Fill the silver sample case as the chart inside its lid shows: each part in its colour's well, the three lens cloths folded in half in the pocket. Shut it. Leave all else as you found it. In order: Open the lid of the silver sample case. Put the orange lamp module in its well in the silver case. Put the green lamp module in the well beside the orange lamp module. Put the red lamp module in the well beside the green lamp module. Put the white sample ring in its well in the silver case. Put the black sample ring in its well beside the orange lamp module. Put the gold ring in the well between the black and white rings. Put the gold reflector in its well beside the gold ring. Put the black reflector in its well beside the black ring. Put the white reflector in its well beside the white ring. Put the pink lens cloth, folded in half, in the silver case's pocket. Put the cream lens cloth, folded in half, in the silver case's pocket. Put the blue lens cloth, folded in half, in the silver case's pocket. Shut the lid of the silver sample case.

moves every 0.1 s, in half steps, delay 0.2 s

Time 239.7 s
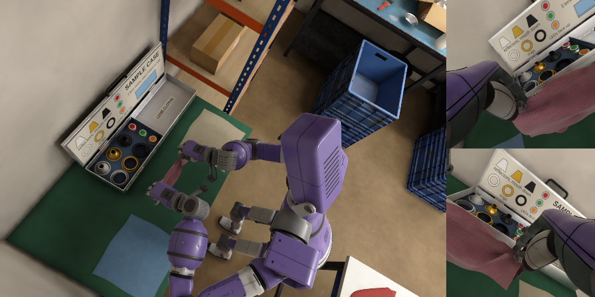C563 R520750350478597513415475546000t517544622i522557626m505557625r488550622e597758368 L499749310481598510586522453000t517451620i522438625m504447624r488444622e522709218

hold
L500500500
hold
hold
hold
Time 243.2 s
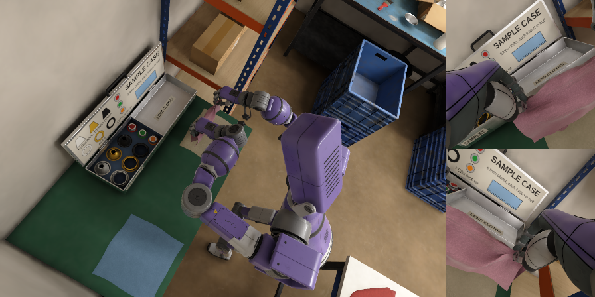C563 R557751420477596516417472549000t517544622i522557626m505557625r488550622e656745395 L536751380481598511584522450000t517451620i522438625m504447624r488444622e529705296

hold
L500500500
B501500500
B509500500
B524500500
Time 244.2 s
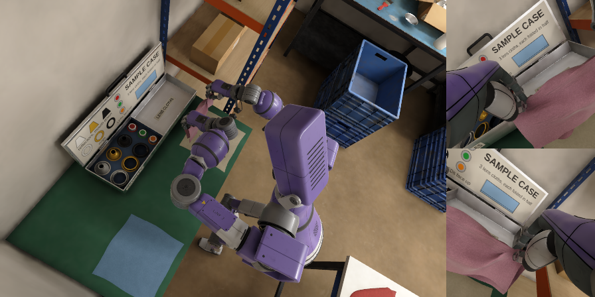C563 R541751429477596516418472549000t517544622i522557626m505557625r488550622e638745404 L520751389481598511584522450000t517451620i522438625m504447624r488444622e511705306

B518500500
hold
hold
hold
hold
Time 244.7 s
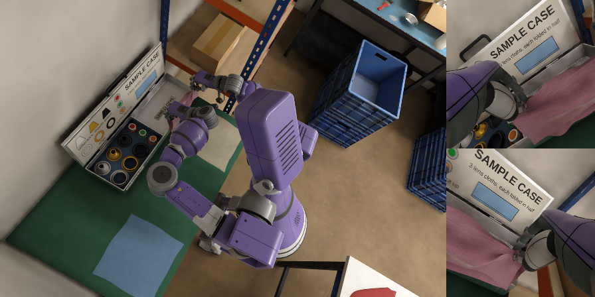C563 R530751434477596516417472549000t517544622i522557626m505557625r488550622e629745408 L509751394481598511584522450000t517451620i522438625m504447624r488444622e502706310

hold
hold
hold
hold
R498504500 L498504500
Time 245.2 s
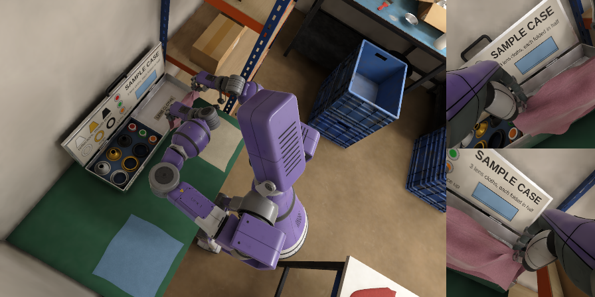C563 R531751434477596516418472549000t517544622i522557626m505557625r488550622e629745408 L509750394481598511584522450000t517451620i522438625m504447624r488444622e502706310

R498510502500500498500 L498510502
R498516502 L496518502
R496522502498500498500 L496522502
R496526502498500496500 L494526502500500498500
R496526504 L494526504
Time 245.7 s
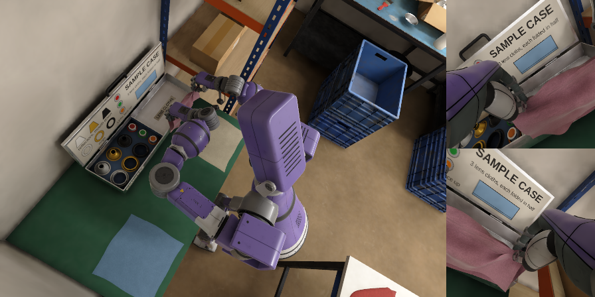C563 R530754434478596516417473549000t517544622i522557626m505557625r488550622e629746408 L509753394481598511584522450000t517451620i522438625m504447624r488444622e502707310

R494526504500500496500 L490526507498500498500
R492526505498500496500 L488526507
R488524507 L485524509
R485524509500502498500 L483520511
R483520511500502496500 L481516511
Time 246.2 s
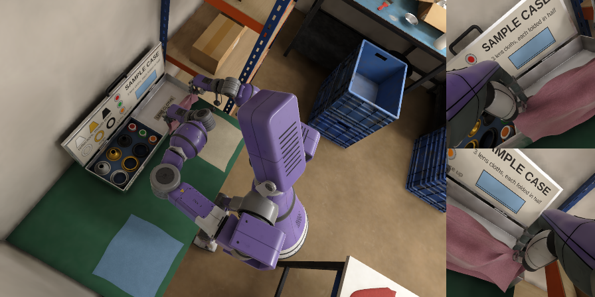C563 R529761435481597514416477550000t517544622i522557626m505557625r488550622e627747407 L506760396483598510584520450000t517451620i522438625m504447624r488444622e503710310

R481518511 L477514512
R479514511 L475512512
R477510512 L477512512
R477508512500500498500 L477510512
R477508512 L475510514
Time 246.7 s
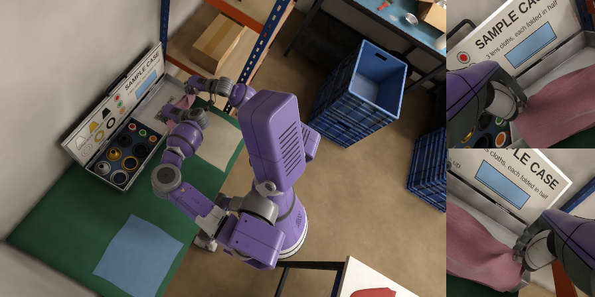C563 R524765438483598514416479550000t517544622i522557626m505557625r488550622e622748407 L501764399483598510584520450000t517451620i522438625m504447624r488444622e504711311

R475508514 L475510514
R477508514 L477510512
R477508514 L477510512
R479508511 L479508511
R484504507500500500500 L485506509
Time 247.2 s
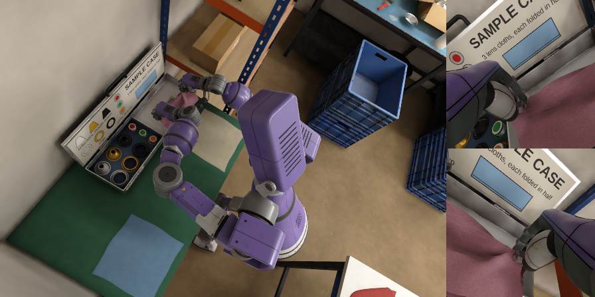C563 R517768442484598514416480550000t517544622i522557626m505557625r488550622e614749408 L494767402483598510584520450000t517451620i522438625m504447624r488444622e505712312

R490504505 L490504507
L494502502
hold
R500500500
hold
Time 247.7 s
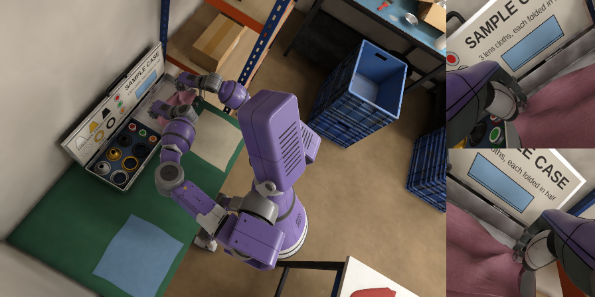C563 R514769443485598514416480550000t517544622i522557626m505557625r488550622e612749408 L491768404483598510584520450000t517451620i522438625m504447624r488444622e506713313

hold
hold
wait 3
L498502500
R496502502500500498500 L496504502
R494506502 L496506502
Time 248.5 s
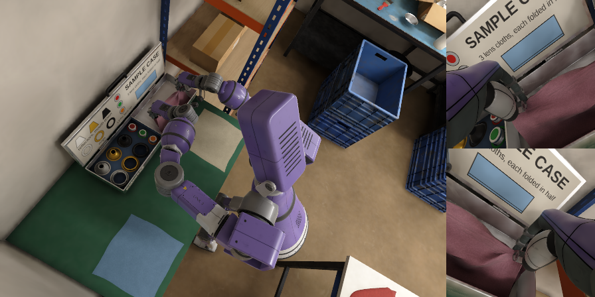C563 R514769443484598514416480550000t517544622i522557626m505557625r488550622e612749408 L491768404482598510584520450000t517451620i522438625m504447624r488444622e506713313

R494506502498500498500 L494506502
R494506502498500498500 L492508505
R492506505498500496500 L492508505
R492508505 L492508505
R492508505500500498500 L492506505
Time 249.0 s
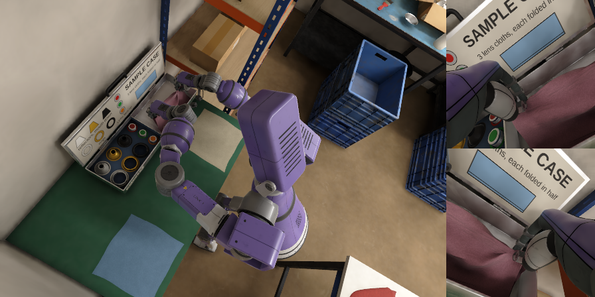C563 R513770444486598512416482551000t517544622i522557626m505557625r488550622e609749409 L489770405483598510584520450000t517451620i522438625m504447624r488444622e507714314

R492508503500500498500 L494508502
R492506503498500498500 L492508503
R494508502498500498500 L492508505
R494506502500500498500 L492506505
R492506505500500496500 L492508503
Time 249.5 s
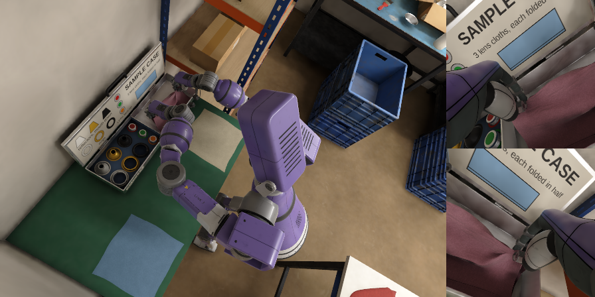C563 R511772445489599511415485551000t517544622i522557626m505557625r488550622e606749409 L487772406483598510584520450000t517451620i522438625m504447624r488444622e508715315

R492508505498500496500 L492508503
R492508503 L492508505500502500500
R494508502498500498500 L494508504
R494506504 L494508502
R492506505500500498500 L492508505
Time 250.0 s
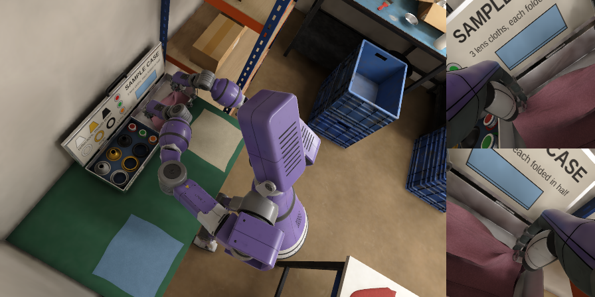C563 R509775446491599510415487551000t517544622i522557626m505557625r488550622e603749409 L485774407483598510584520449000t517451620i522438625m504447624r488444622e509716315

R492508503500500496500 L492508505
R492508503 L492508503
R494508504498500498500 L492506503
R494506504498500498500 L492506505
R492506503498500498500 L492508505
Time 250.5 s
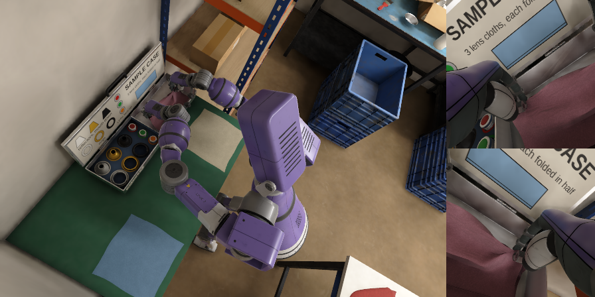C563 R507776446494599509415490551000t517544622i522557626m505557625r488550622e601748409 L483776408483598510584520449000t517451620i522438625m504447624r488444622e510716316

R492508503498500498500 L492508505
R492508503500500498500 L492508505
R494506504500500496500 L492508503
R494506504 L492508503
R492508503498500498500 L492508505
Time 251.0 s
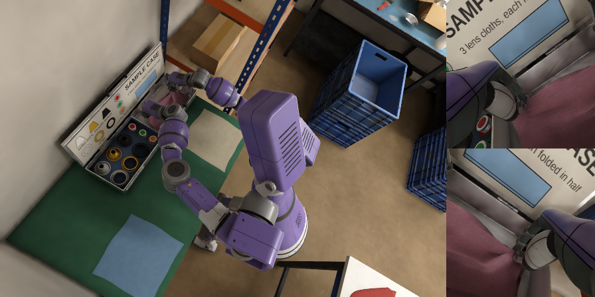C563 R505778447495600507414492551000t517544622i522557626m505557625r488550622e598748408 L481778409483598510584520449000t517451620i522438625m504447624r488444622e512717318

R492508503498500498500 L492508505
R492506505 L494506504
R494508504500500498500 L492506503502500500500
R494508502498500496500 L492508503
R492508503 L492508503
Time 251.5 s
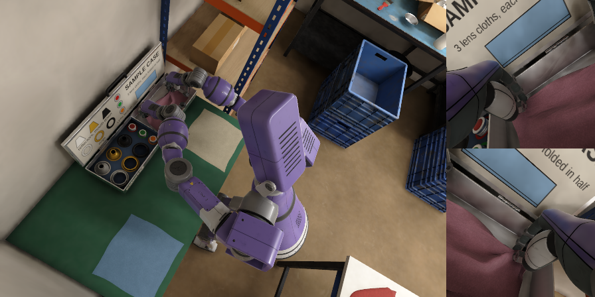C563 R503780448498600506414495551000t517544622i522557626m505557625r488550622e594747408 L479780410483598510584520449000t517451620i522438625m504447624r488444622e514719319

R492506505500500498500 L494508504
R494506504500500498500 L494506504
R496504502 L496504504
hold
L498502500
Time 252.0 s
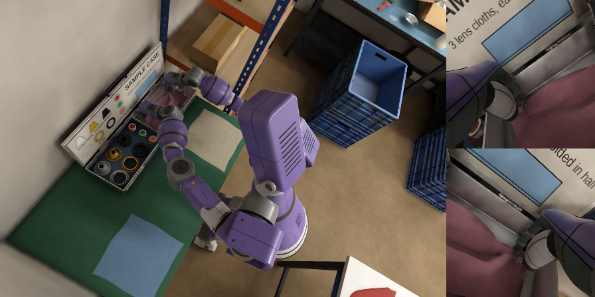C563 R502782449500600505414498551000t517544622i522557626m505557625r488550622e591747408 L477782411483598511584520449000t517451620i522438625m504447624r488444622e517720321

hold
hold
Rt503533480i497474487m499488494r500501500 L504500498t500492497
Rt501518491i498486494m499495497r499507500 L508500495t499502500i499505498m500496500r499496500
Rt499495500i499502498m499506499r500511500 L508500495500500502500t498516503i499499500m500490501r499491500
Rt498483502i500510499m500511500r500513500 L508500495t498522504i499495501m500487502r500490500
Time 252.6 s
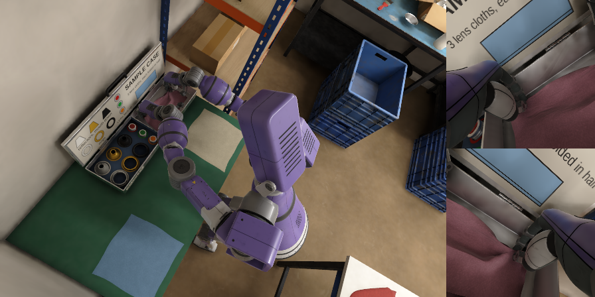C563 R502783449500600505414498551000t517544622i522557626m504557625r488550622e591747408 L478783411483598511584520449000t517451620i522438625m504447624r488444622e516720320

Rt498480503i499511500m500511501r500510500 L508500495502500502500t498520503r500492500
Rt499483502i500510501m500507501r500508500 L508500495502500502500t499511502
Rt500494500i500503500m500502500 L506500498500500502500t500504501
Lt500501500
Rt500502500i500499500m500499500
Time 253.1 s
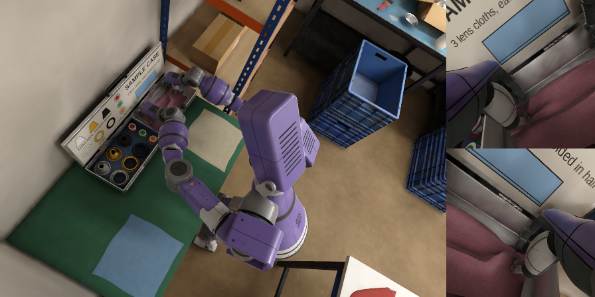C563 R502782449500600505414498551028t515526625i521568625m504568625r487566622e591747408 L479783410481597512583522450024t515473624i521433626m504434625r487433622e514720319

hold
hold
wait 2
R498496500 L500496500
R498490500 L502490500
R498482500 L502480498
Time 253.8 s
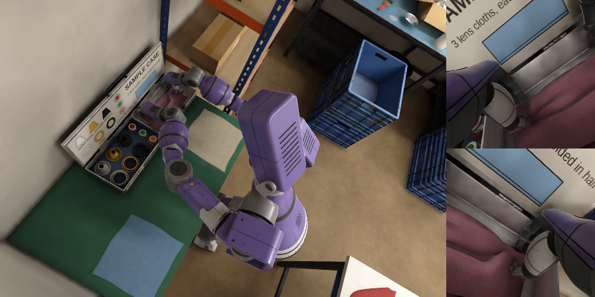C563 R502782449500600505414498551027t515526624i521568625m504568625r488568622e591747408 L480782410481597512583523449025t515473624i521433626m504433626r487433622e514720319

R500476500500502502500 L502474498
R500470500502502504500 L504468498
R500470500502500504500 L506468496498500498500
R502470498 L508468493498498494500
R506470496500500502500 L512470495495498492500
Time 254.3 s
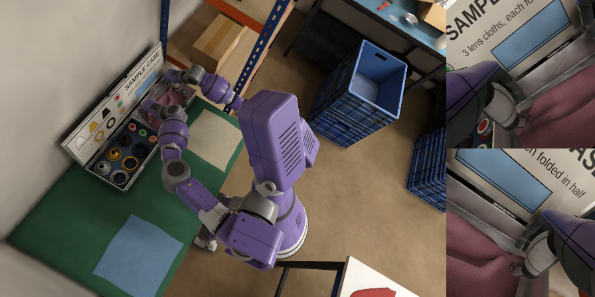C563 R501776449498600506415495552027t515526624i521568625m504568625r488568622e591746409 L481775409481598511583522449025t515474624i521433626m504433626r487433622e511716317

R508470495 L514472493495500492500e492490495
R512472493500500502500 L514472493495502492500
R512474493 L511474491493500492500
R512476493500500502500 L514476493493500492500
R508480495 L512482495495500492500
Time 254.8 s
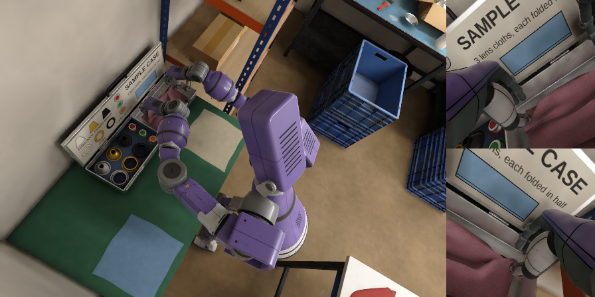C563 R503768448496600506415493552027t515526624i521568625m504568625r488568622e594744411 L484768407488599507585514449025t515474624i521433626m504433626r487433622e508712316

R506488498 L506486498
R502494500 L502494500
hold
hold
hold
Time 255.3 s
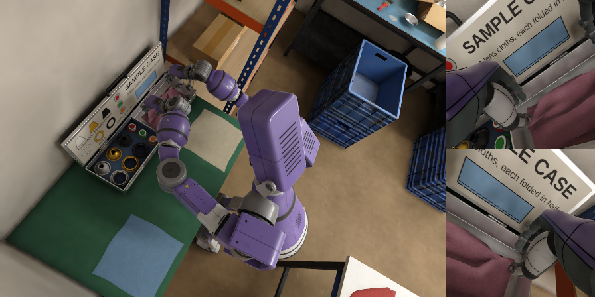C563 R505765447495600506415493552027t515526624i521568625m504568625r488568622e595744411 L486765406491599505585510449025t515474624i521433626m504433626r487433622e508710316

B495500500
B483500500
B468500500
B458500500
B457500500
B468500500
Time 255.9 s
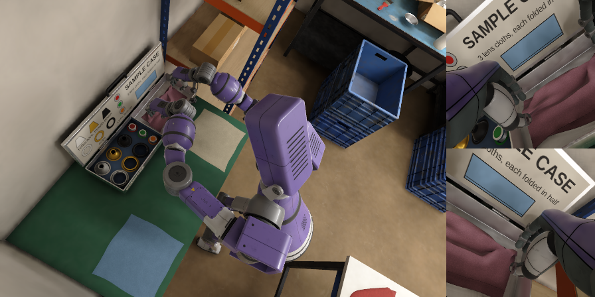C563 R515765442496600506415493552027t515526624i521568625m504568625r488568622e605744406 L496765401491599505585510449025t515474624i521433626m504433626r487433622e518710310

B485500500
hold
hold
L498502500500500498500
hold
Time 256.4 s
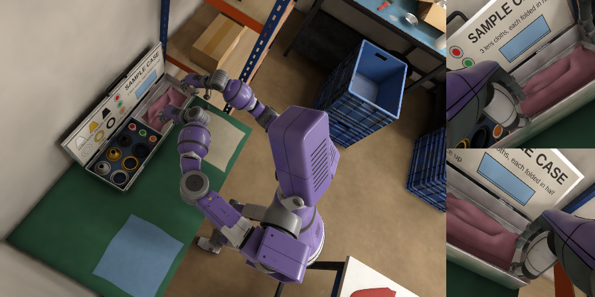C563 R522765438496600506415493552027t515526624i521568625m504568625r488568622e613744402 L504765398491599505585510449025t515474624i521433626m504433626r487433622e526710307

hold
hold
hold
hold
hold
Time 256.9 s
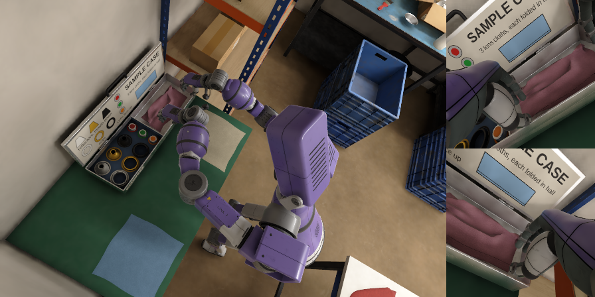C563 R522765438496600506415493552027t515526624i521568625m504568625r488568622e613744403 L504765398492600505585510449025t515474624i521433626m504433626r487433622e526710307

R510500495t500495500i500505500m500505500r500506500 L508500495t500505500i500495500m500495500r500495500
R519500489t500489500i500511500m500511500r500511500 L517500489t500510500i500490500m500489500r500489500
R533500482498498500500t500484500i500515500m500516500r500514500 L531500482498500498500t500515500i500485500m500485500r500485500
R542500475t500482500i500517500m500517500r500516500 L540498475498498498500t500517500i500483500m500483500r500483500
R550500473498498500500t500484500i500515500m500515500r500516500 L548498473498498498500t500517500i500483500m500483500r500483500
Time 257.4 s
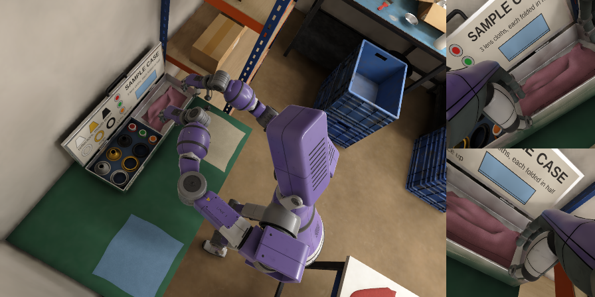C563 R526765436495600506414493551047t515516624i521578625m504578625r487578622e617745403 L508765395492600505585509449044t515482624i521424626m504423626r487423622e524710305

R554500470496498500500i500510500 L550500469498498496500t500512500
R556502470 L550502469
R554502470 L550504471
R554506470498498498500 L550508471498498498500
R556512470 L552512470498498496500
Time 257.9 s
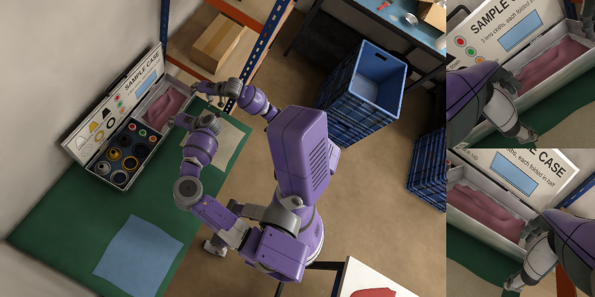C563 R541765428494600504414493550078t515500624i521593626m504593625r487594622e633746402 L521765387494600504586508450078t515500624i521407626m504406626r487406622e521711301

R554516472498498498500 L550518471
R552520472 L548520473498500498500
R550522473498500498500 L546522473498500498500e504522498
R552524472 L548522473498500498500e506528498
R552522472498500498500 L548522471498500498500e512542495
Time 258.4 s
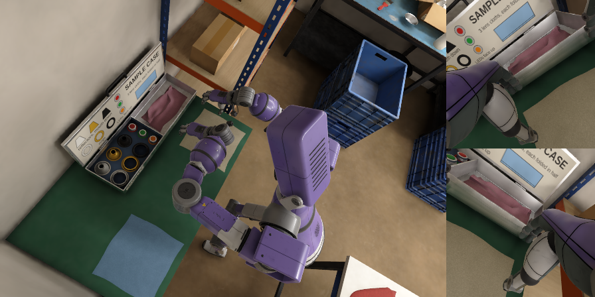C563 R555769421495600503413494549078t515500624i521593626m504593625r487594622e649746397 L534770380496600503587505451078t515500624i521407626m504406626r487406622e521714300

R552524472498498496500 L550524473e514544495
R550530475 L546530475498498498500e514536497
R543534477 L539536477e512530499
R529542484 L525542484e514540495
R515548491 L514546493e515546489
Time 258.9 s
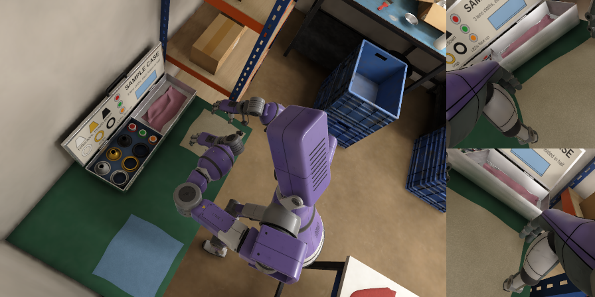C563 R568776414497600502413496549078t515500624i521593626m504593625r487594622e660747389 L546776373497600502587504451078t515500624i521407626m504406626r487406622e524723299

R506542498 L504540498e513536491
R502528500 L500526500
R500516500 L500514500
hold
hold
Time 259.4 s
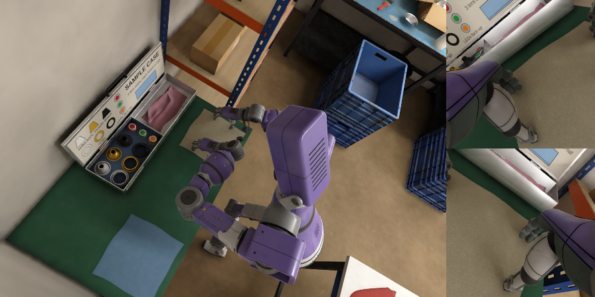C563 R571785412497600502413497549078t515500624i521593626m504593625r487594622e665750382 L548785372497600502587504451078t515500624i521407626m504406626r487406622e527732297

hold
R500502500500500498500 L500502500500500498500
R500504500 L498504500
R500508500498500498500 L498508500498500498500
R500510500498500498500 L500510500498500498500
R500508500 L500508500
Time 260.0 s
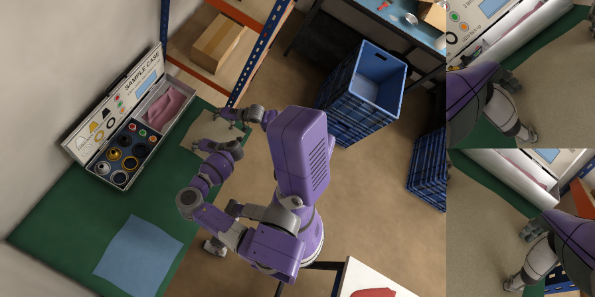C563 R571786412498600501413498549078t515500624i521593626m504593625r487594622e665750383 L548786372498600501587502451078t515500624i521407626m504406626r487406622e527732297

R500508500 L500508500500500498500
Lm500501500
hold
L500506500
Rm501501500 Lm501501500
Rt501501500 Lt501499500
Rm501502500
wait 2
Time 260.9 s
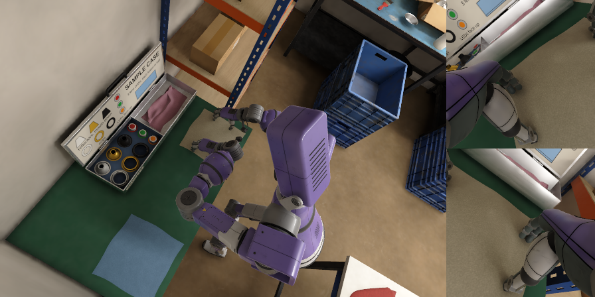C563 R571787412499600501413499549078t515500624i521593626m504593625r487594622e664750383 L548787372499600501588501452079t514500624i521407626m504406625r487406622e527732297

Rt500507500i500496500m500495500r500495500 Lt501494500i500503499m500506500r500504500
hold
Ri500496500 L502504500i500503500r500504500
Rt500502501i500496500m500495501r500495500 Lt500493500i500506500r500504500
Ri500496500r500495500 L500506500500500502500t500493500m500505500r500504500
R502506500500500502500i500496500m500495500r500495500 Lt500493501m500505501r500505500
Rt500501500i500495500r500495500 Lt501492501i500505500m500505501r500505500
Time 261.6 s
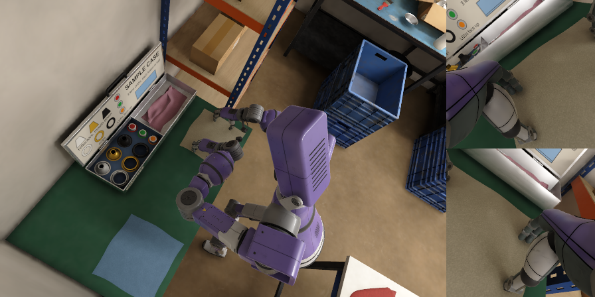C563 R570787412499600501413498549074t515500624i521587626m504591626r488586622e664750383 L548787372499600501587502451070t514497624i521414625m504410625r487412622e527732297

Ri500495500m500495500r500495500 L498506500500500502500t501497500i500505500m500505500r500505500
Ri500495500m500495500r500495500 Lt501498500i500505500r500505500
Ri500495500m500495500r500495500 L498506498t501498500i500505500m500505500r500505500
R500508500502500502500i500495500m500495500r500495500 L500504498502500502500i500505500m500505500r500505500
Ri500495500m500495500r500495500 Li500505500m500505500r500505500
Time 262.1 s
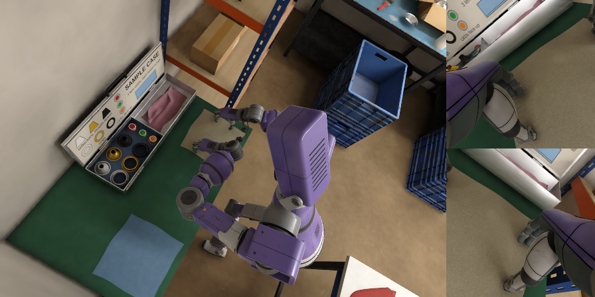C563 R571787412498600501413498549067t515500624i521579626m504584625r488579622e665750383 L548787372498600501587502451065t514497624i521421625m504414625r487420622e527732297

R502506500500500502500i500495500m500495500r500495500 L500506500i500505500m500505500r500505500
Ri500495500m500495500r500495500 L498506500500500502500i500505500m500505500r500506500
Ri500494500m500495500r500495500 Li500505500m500505500r500506500
R502508500502500502500i500494500m500495500r500495500 L498506500500500504500i501505500m500505500r500506500
Ri500494500m500495500r500495500 Li501505500m500505500r500506500
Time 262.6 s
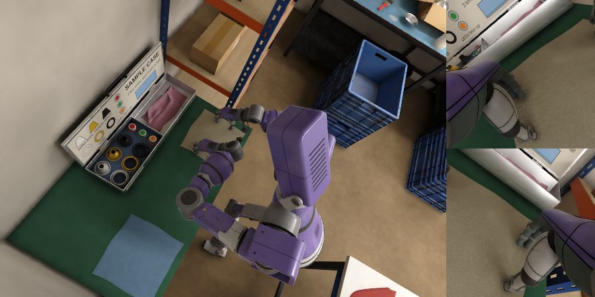C563 R570787412497600501413497549060t514500624i521572626m504577625r488572622e665750382 L549787372498600502587503451058t514497624i520428625m504421625r487427622e527732297

Ri500494500m500495500r500495500 L500506500502500504500i500505500m500505500r500506500
R502508502500500504500i500494500m500495500r500495500 Li500505500m500505500r500506500
R502506502i500494500m500495500r500495500 L498506500502500504500i500505500m500505500r500506500
R502506500502502504500i500494500m500495500r500495500 Li500505500m500505500r500506500
Ri500494500m500495500r500494500 L498506500502500504500i500505500m500505500r500506500
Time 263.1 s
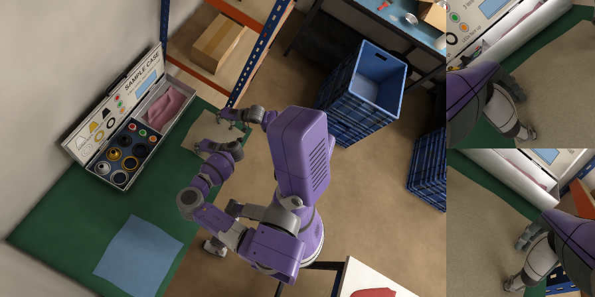C563 R571786412496600502413496548051t515500624i521563626m504570625r488564622e665750382 L549787372497600502587504451050t514497624i521436625m504429625r487437622e527732297

R500508500502500504500i500494500m500495500r500494500 Li500505500m500505500r500506500
R500508500i500494500m500495500r500494500 L498506498502500506500i500505500m500505500r500506500
R502508500i500494500m500495500r500494500 Li500505500m500505500r500506500
Ri500493499m500495500r500494500 Li500505500m500505500r500506499
Ri500493498m500495500r500494500 L498506500i500505500m500505500r500506499
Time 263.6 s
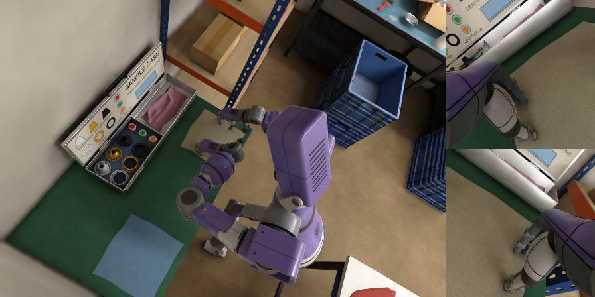C563 R571786412494600503413494549042t515500624i521553626m504561626r488554622e666751381 L549786371494600503587507451041t515497624i521444626m504437625r487447622e527732297

Rm500494499r500495500 Li500506499m500505500
R500506500m500494499 Li500506499m500505500
Rm500495500 Li500505499m500505500
Rm500496500 Lm500505500
Rm500496500 Lm500505500
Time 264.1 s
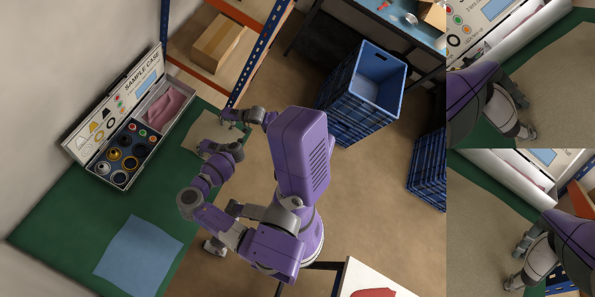C563 R571786412494600503413494549034t515500624i521546624m504553625r487547622e666751381 L549786371494600503587507451033t515496624i521452625m504445625r487453621e527732297

Rm500495500 Lm500505500
R502506500500500502500t501513500i499499499m500499499 Lm500505500
Rt502531498i498489495m501495497 Lt501475498i499508496m500504497
Rt500505500i500501500m500499500 Lt500490500i499500500m500502500
Rt501519499i499496499m500495500 Lt500489500i499500500m500501500
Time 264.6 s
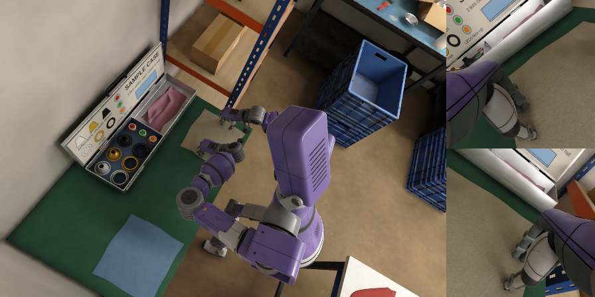C563 R571786412494600503413494549025t515505624i521543623m504547624r488547622e667751380 L549786371494600503587507451026t515495624i521455624m504453625r487453621e527732297

R496504502t500509499i500505502m499504502r499506501 L496502502t500498501i501490504m500494503r499494502
R498502500t500500501i502524506m499525504r498523503 L496500502t500504501i502474505m500481503r498475504e504508498
R498498502500500500500t500488501i501546505m499543503r497541501 L496498502500500500500t500509500i501460503m500463501r498460502e506514494
R498496502498500496500t500483500i500541502m500540500r499537499 L498496500498500496500t500511499i500459499m500464499r501467499e505514492
R500496500498500494500t500486499i498524498m501524497r502523497 L500496500498500494500i499475497e502508494
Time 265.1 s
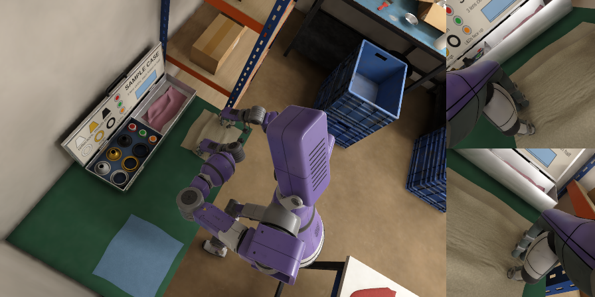C563 R571786412494600503413494549039t515512625i523565628m503568628r485569625e666751381 L548786372494600503587506451043t515492625i522433629m504434628r485430625e528733297

R500498500497500492500t500494499i499512497m501511497r503510497 L500498500497498492500t500504500i499488497m500486498r502489497e500504496
R500500500498500494500t500499500 L498500500498500494500
Rm500502500 L498500500498500498500
Ri500502500r500501500 Lr500498500
R500500500
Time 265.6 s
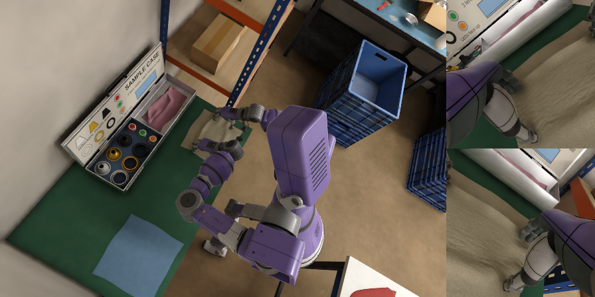C563 R571785412499600501413499549078t515500624i521592625m504594625r488594621e665750383 L548786371499600501587501451078t515500624i521407625m504407625r487407621e528734296

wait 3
R500502500
R500508500 L500506500
R500512500 L500512500
R500514500 L500516500
R500516500 L500514500
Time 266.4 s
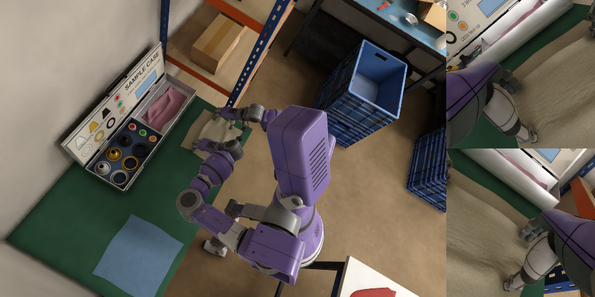C563 R571786412499600501413499549078t515500625i521594626m504594625r488594621e665750383 L548786371499600501587501451079t515500625i521407625m504406625r487406622e528735296

L502514500t501499500
R502512500
R502510500 L500510500m501500501
hold
Rt500501500 L500508500
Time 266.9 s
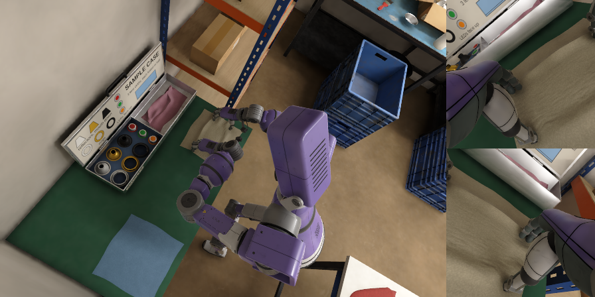C563 R570787412499600501413499549079t515500624i521593626m504593625r488594621e664750383 L548787372499600501587501451079t514500624i521407625m503406625r487406622e529735296

R502508500 Lt502498500
L502508500
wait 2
R500502500 L500502500t502498501
R500496502 L500496500
R492496505 L494494504t501498501
